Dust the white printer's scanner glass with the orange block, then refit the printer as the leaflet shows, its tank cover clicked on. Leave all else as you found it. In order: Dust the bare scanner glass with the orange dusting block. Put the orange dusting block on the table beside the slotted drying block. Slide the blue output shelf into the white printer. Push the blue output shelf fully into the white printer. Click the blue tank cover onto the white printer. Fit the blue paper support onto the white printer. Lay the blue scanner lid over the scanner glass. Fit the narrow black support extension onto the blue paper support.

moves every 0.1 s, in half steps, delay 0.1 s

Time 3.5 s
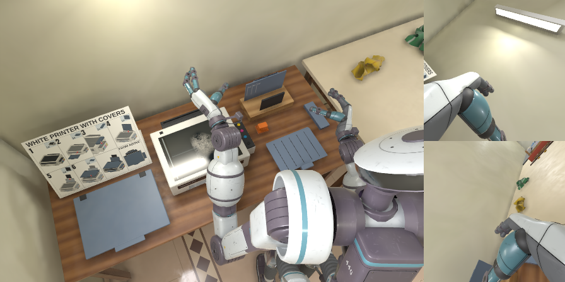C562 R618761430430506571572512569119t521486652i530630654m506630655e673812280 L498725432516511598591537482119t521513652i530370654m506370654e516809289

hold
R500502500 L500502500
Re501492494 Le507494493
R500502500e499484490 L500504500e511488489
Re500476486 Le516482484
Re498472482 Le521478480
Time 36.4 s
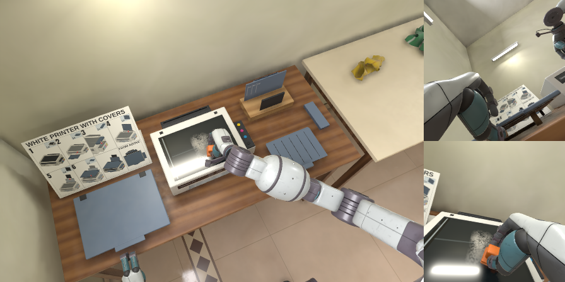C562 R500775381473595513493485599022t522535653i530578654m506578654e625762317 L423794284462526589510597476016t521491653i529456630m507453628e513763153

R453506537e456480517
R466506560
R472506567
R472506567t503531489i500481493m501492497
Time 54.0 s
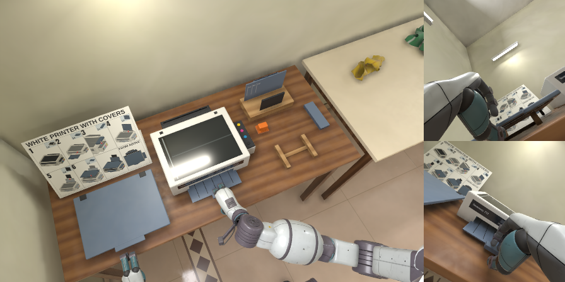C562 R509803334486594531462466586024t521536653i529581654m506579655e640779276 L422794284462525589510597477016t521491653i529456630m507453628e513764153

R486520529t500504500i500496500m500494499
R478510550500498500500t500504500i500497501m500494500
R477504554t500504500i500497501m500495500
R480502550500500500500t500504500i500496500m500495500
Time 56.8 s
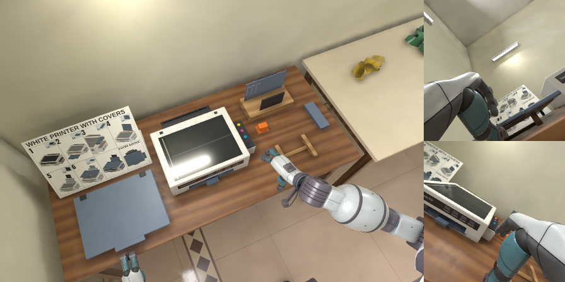C562 R563782359486597519461477589119t522487652i530630654m506630654e687765291 L422794284462526589510597476016t521491653i529456630m507453628e513763153

R578500588494498499500
R576502588494498499500
R574506588494500499500
R572506589494500499500
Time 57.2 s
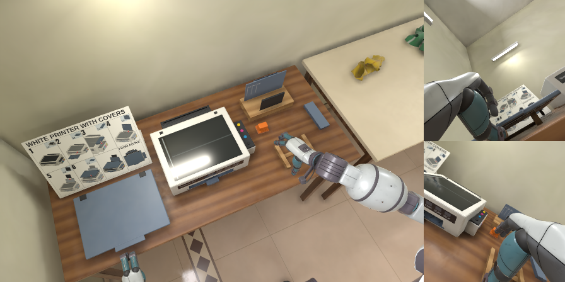C562 R579782377486598514460482590119t522487652i530630654m506630654e701754299 L422794284462526589510597476016t521491653i529456630m507453628e513763153

R571508591494500499500e544444536
R569508591494500499500e540444537
R569510591494500499500
R569514591494500499500
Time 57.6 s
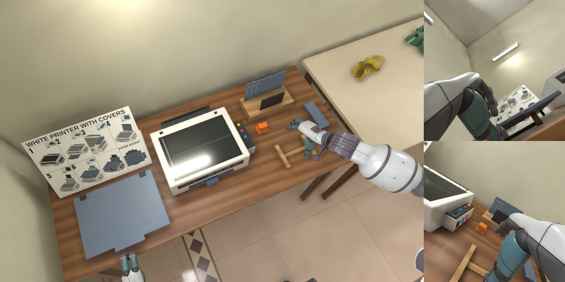C562 R594784396487599509460486590119t522487652i530630654m506630654e711743307 L422794284462525589510597477016t521491653i529456630m507453628e513763153

R567512593494500499500
R567512593494500499500
R565516593494500499500
R565516595496500500500
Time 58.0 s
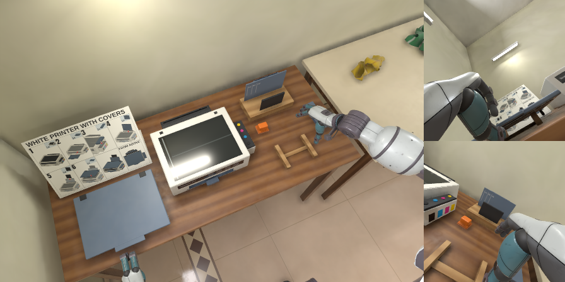C562 R608787415487599504459491591119t522487652i530630654m506630654e714734313 L422794284462526589510597476016t521491653i529456630m507453628e513763153

R565518595496500500500
R565522593496500500500
R558528584496500500500
R549532573496500500500
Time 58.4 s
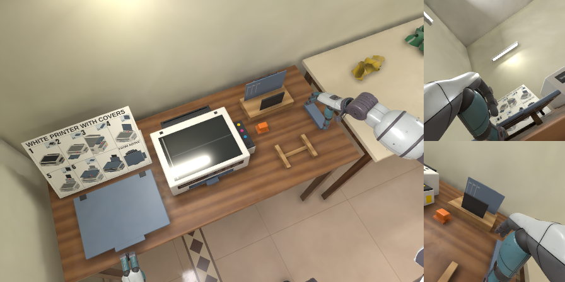C562 R622791434488599500459495591119t522487652i530630654m506630654e713729321 L422794284462526589510597476016t521491653i529456630m507453628e513763153

R531538546
R514540520500500500500
R504528502
hold
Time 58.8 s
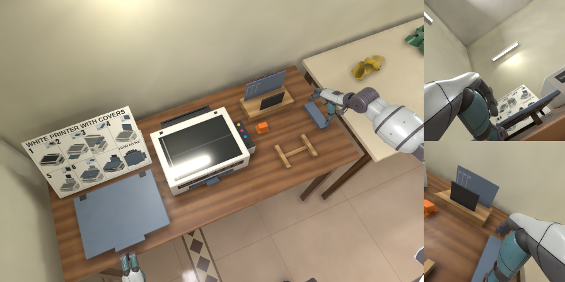C562 R627799442487599498458497591119t522487652i530630654m506630654e708730325 L422794284462526589510597476016t521491653i529456630m507453628e513763153

hold
R498502498
hold
hold
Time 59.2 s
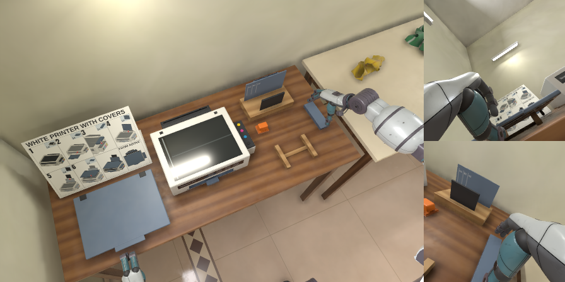C562 R627799442487599498458496591119t522487652i530630654m506630654e708731325 L422794284462526589510597476016t521491653i529456630m507453628e513763153

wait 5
Rt500496499i500505498m500502499
Rt499487495i500516492m500509495
Rt500477487i500524484m500520487
Rt501476483i500524481m500521484
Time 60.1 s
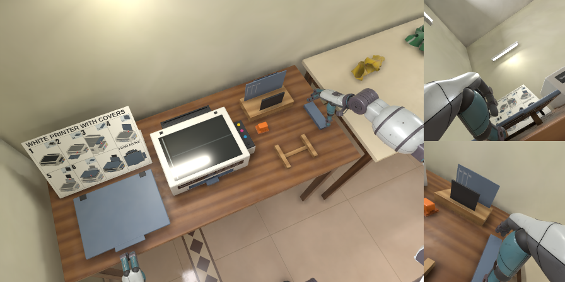C562 R627799442487599498458496591119t521478649i530637651m506636651e708731324 L422794284462526589510597476016t521491653i529456630m507453628e513763153

Rt501482484i500513486m500520483
Rt501490489i500509489
Rt498496495m500507494
Rt499499498
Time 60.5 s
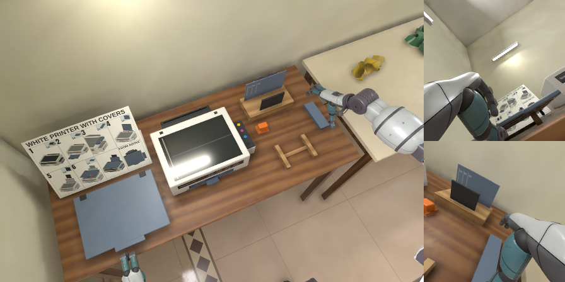C562 R627799442487599498458496591119t522456631i530657632m506658633e708731324 L422794284462526589510597476016t521491653i529456630m507453628e513763153

R500502500t499502500i500499501m500499501
R500514504498500500500t500505504i500496505m500495505
R497528508t500505504
R497538508498500500500t501501501i500498502m500499502
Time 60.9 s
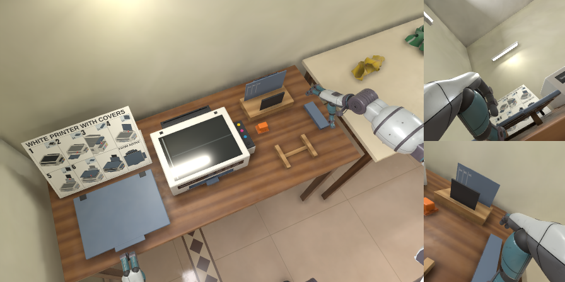C562 R627801442488599498458497591119t521459632i530657634m506657635e707731325 L422794284462526589510597476016t521491653i529456630m507453628e513763153

R500536504t500505503i500497501m500498500
R500534500t500501500i500498501m500499501
R500530500t500501501m500499501
R502520500t500504502i500497502m500498501
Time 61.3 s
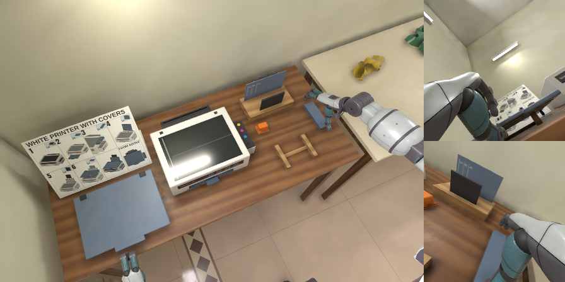C562 R627809443487599497458498591119t521462635i530654636m506655637e704734325 L422794284462526589510597476016t521491653i529456630m507453628e513763153

Rt500509506i500493504m500496502
Rt500499500i500501500m500500501
Rt500497498m500501500
Rm500502499
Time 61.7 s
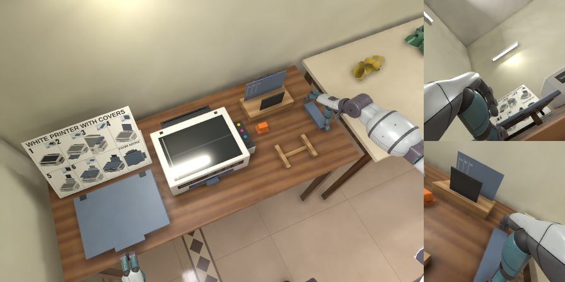C562 R627810443488599497458497591119t521466637i530651638m506653638e703735325 L422794284462526589510597476016t521491653i529456630m507453628e513763153

Rt500498501i500500501m500499502
Rt500504505i500495504m500495505
Rt500508507i500492507m500491507
Rt500511507i500489508m500489508
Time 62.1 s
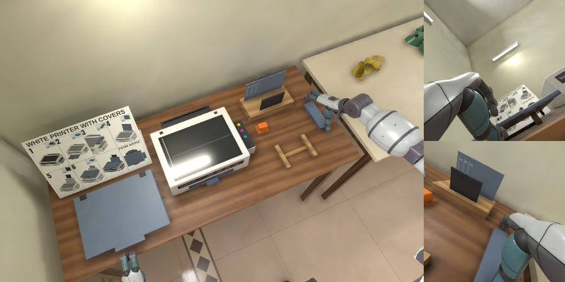C562 R627810443488599497458497591119t521465639i530651639m506651641e703735325 L422794284462526589510597476016t521491653i529456630m507453628e513763153

Rt500509506i500489508m500489508
Ri500492506m500495504
Rt500499500i500498500m500499499
Rt500507502i500491502m500495499
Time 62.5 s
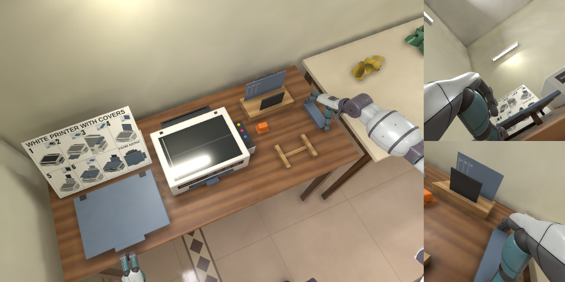C562 R627810443487599497458497591119t521472644i530643647m506643648e703735325 L422794284462526589510597476016t521491653i529456630m507453628e513763153

Rt501520507i499483504m500491500
Rt501526509i499481506m500490502
R500498500t501526509i499479507m500488504
R498474500t501531508i500476508m500486505
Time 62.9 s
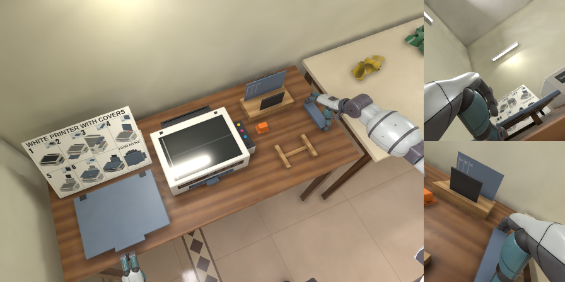C562 R627810443487599497458497591119t522474645i530640646m506640647e703735325 L422794284462526589510597476016t521491653i529456630m507453628e513763153

R494444497m500485505
R483412494500502502500t500532507
R467398488
R448400481500500502500
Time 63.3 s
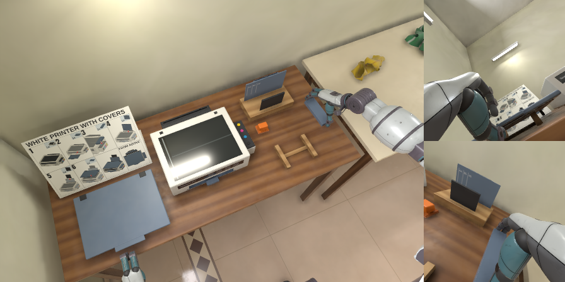C562 R625797442487599498459497591119t522475645i530639648m506639649e706732325 L422794284462525589510597477016t521491653i529456630m507453628e513763153

R434406476
R425418471500500502500e490490519
R417424470
R413430467498500502500t498530507
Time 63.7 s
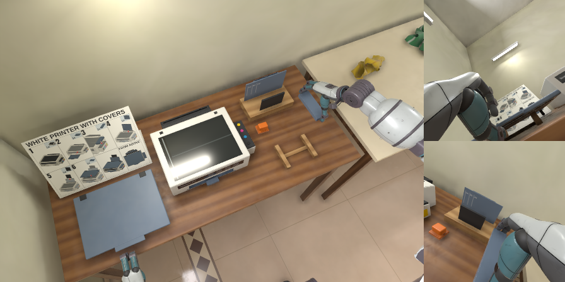C562 R611779437486599498460496591119t522475645i530639648m506640649e706729328 L422794284462526589510597477016t521491653i529456630m507453628e513763153

R408436464498500504500
R406442464
R402450462500500502500
R400454463t499529507i499478506m501487502
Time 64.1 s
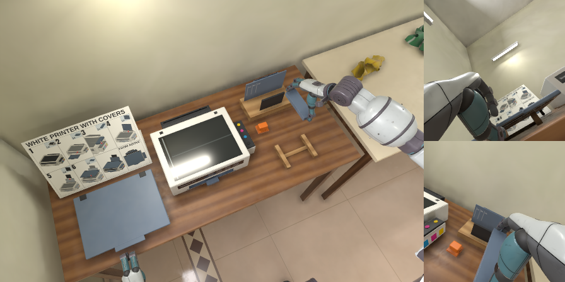C562 R592766430484599497460496591119t522475645i530639648m506640649e699731332 L422794284462526589510597476016t521491653i529456630m507453628e513763153

R396464461500500502500
R394474461
R392484459500500502500
R392500459500500502500e426524513
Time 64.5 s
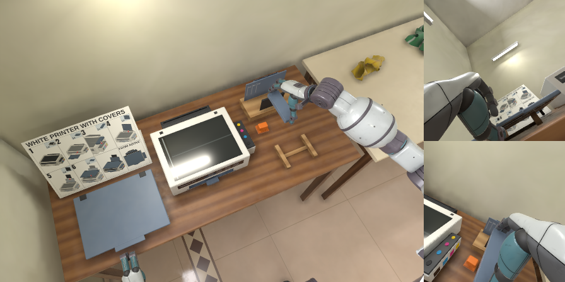C562 R570759422483599497460496592119t522475645i530639648m506640649e685735337 L422794284462526589510597476016t521491653i529456630m507453628e513763153

R394516459e427528507
R402540462502500502500e430534495
R412560465e435540484
R427580471502500502500e449540476
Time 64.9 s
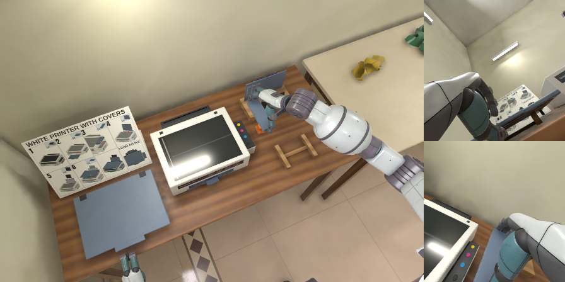C562 R549764414482598498460495592119t522475645i530639648m506640649e670741338 L422794284462526589510597476016t521491653i529456630m507453628e513764153

R443590475e459538473
R462586481500500502500e473532473
R477568489e485524478
R490538497
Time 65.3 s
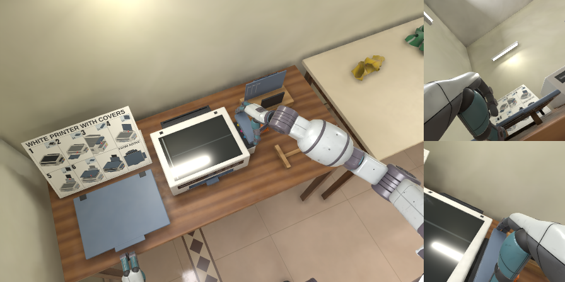C562 R537781409481598498460494592119t522475645i530639648m506640649e660749333 L422794284462526589510597476016t521491653i529456630m507453628e513763153

R496516498t499530507
hold
hold
R502502500
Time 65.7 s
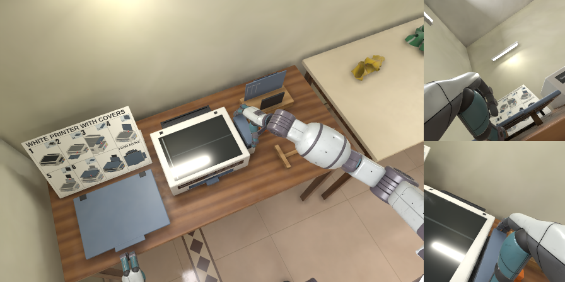C562 R536784409481598498460494592119t521476645i530640648m506640649e659750332 L422794284462526589510597477016t521491653i529456630m507453628e513763153

hold
hold
R502500500
hold
hold
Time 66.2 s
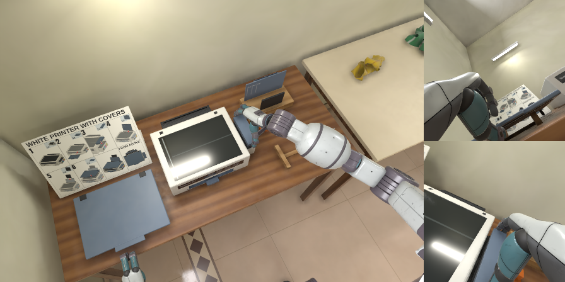C562 R537784409481598498460494592119t521476645i530640648m506640649e659750332 L422794284462526589510597476016t521491653i529456630m507453628e513763153

hold
R494510497502502496500
R489520493505502493500
R487526490505500493500
R493524495505500495500
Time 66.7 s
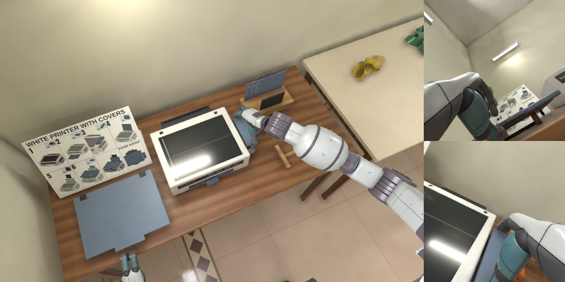C562 R536787408484599500461493592119t521476645i530640648m506640649e658751331 L422794284462526589510597476016t521491653i529456630m507453628e513763153

R496522498t500531508
R500520498
R500518500
R500518500
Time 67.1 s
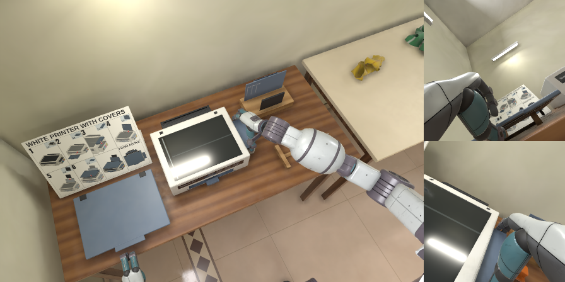C562 R535791407485599502461492592119t521475645i530639648m506640649e656752330 L422794284462526589510597476016t521491653i529456630m507453628e513763153

R500526500500500498500
R500530500
R500530500t501530508i499476507m500486503
R502526500
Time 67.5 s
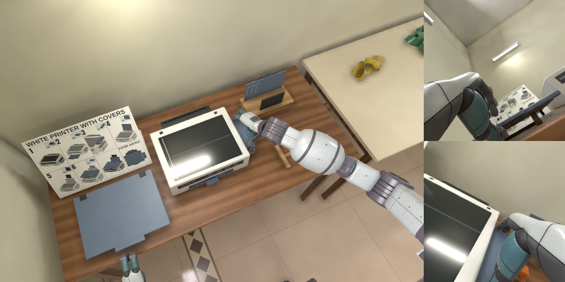C562 R535792408486599502461492592119t521475645i530640648m506640649e656752330 L423794283462526589510597477016t521491653i529456630m507453628e513763153

R502518500
R502508500
R502500500
R502492502
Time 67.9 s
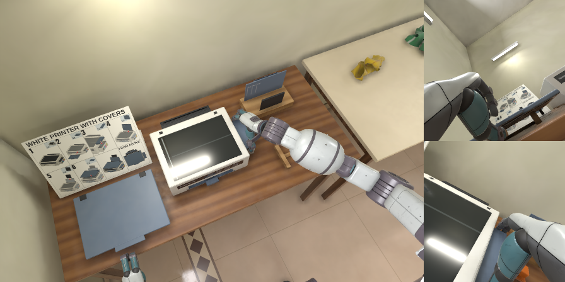C562 R535791407486599502461492592119t522475645i530640648m506640649e656753330 L423794283462526589510597476016t521491653i529456630m507453628e513763153

R502492502
Rt500529507i499477506
hold
Rt500528507i499478506m500487502
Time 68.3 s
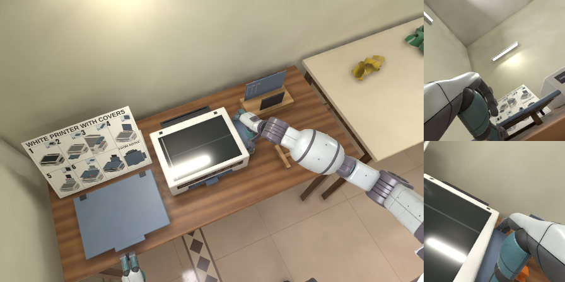C562 R535791407486599503461492592119t523475645i530639648m506639650e656753330 L422794284462526589510597476016t521491653i529456630m507453628e513764153

Rt505521507i499484505m500490502
Rt498507503i500495502m500497501
Rt499500500i500501500m500501500
Rt499500499i500501499m500501499
Rt496500499i500501499m500501499
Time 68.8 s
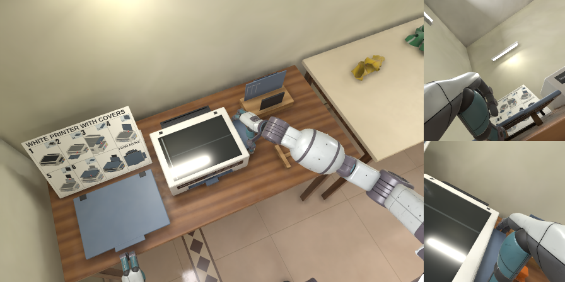C562 R535791408486599502460492591119t523473645i531640648m507640650e656753330 L422793284462525589510597477016t521491653i529456630m507453628e513764153

Rt498500500m500501499
Rt503497498i500503498m500503498
Rt501493496i499507495m500508493
Rt498493495i499507495
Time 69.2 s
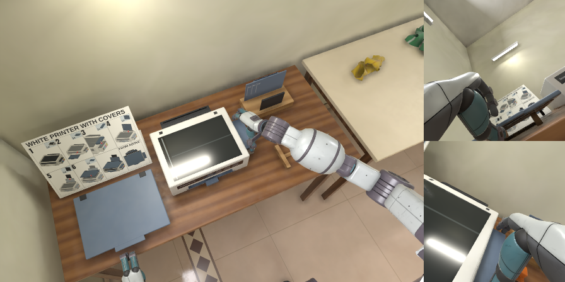C562 R535790408486599502461492592119t523472644i531641647m507642648e656752330 L422794284462525589510597477016t521491653i529456630m507453628e513763153

Rm499505495
Rt498501500i500502498m499501499
hold
R500496500
